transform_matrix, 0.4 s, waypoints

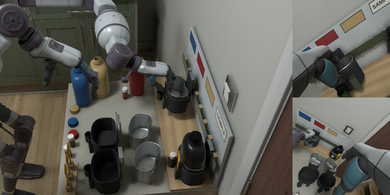R 569 -347 442, 0 0 -100, 100 0 0, 119, tips 21 -14 152, 30 130 154, 6 130 155. L 872 -46 155, 37 5 -93, -92 -13 -37, 1, tips 22 -47 153, 29 -68 154, 6 -69 154. Base. Camera 816 -1060 1102, -2 71 -70, 100 4 1
right matrix: 0.001 1.000 0.001 0.569 1.000 -0.001 -0.001 -0.347 -0.001 0.001 -1.000 0.442; gripper: 0.119; thumb: 0.021 -0.014 0.152; index: 0.030 0.130 0.154; middle: 0.006 0.130 0.155
left matrix: 0.141 -0.918 0.371 0.872 -0.990 -0.133 0.048 -0.046 0.005 -0.374 -0.927 0.155; gripper: 0.001; thumb: 0.022 -0.047 0.153; index: 0.029 -0.068 0.154; middle: 0.006 -0.069 0.154
base: 0.000 0.000 0.000

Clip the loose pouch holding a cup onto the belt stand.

left matrix: 0.110 -0.911 0.398 0.887 -0.994 -0.107 0.028 -0.046 0.018 -0.399 -0.917 0.143; gripper: 0.000; thumb: 0.023 -0.063 0.147; index: 0.030 -0.058 0.150; middle: 0.006 -0.064 0.152
